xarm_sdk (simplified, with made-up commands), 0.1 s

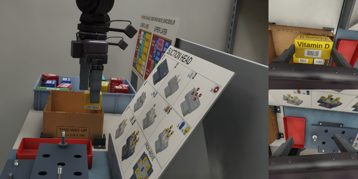R 408 -349 220, 0 0 -100, 0 -100 0, 110. L 482 -75 160, 1 0 -100, -18 -98 -1, 96. Base. Camera 227 -1131 409, 34 91 -22, 94 -33 9
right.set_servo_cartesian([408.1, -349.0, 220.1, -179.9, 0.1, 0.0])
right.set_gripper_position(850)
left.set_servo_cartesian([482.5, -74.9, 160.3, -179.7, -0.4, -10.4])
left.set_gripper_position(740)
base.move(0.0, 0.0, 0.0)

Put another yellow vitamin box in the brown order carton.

right.set_servo_cartesian([408.2, -348.8, 220.2, -180.0, 0.1, 0.0])
left.set_servo_cartesian([483.0, -74.3, 129.4, -179.7, -0.4, -10.8])
left.set_gripper_position(703)
base.move(-0.1, 0.2, 0.0)
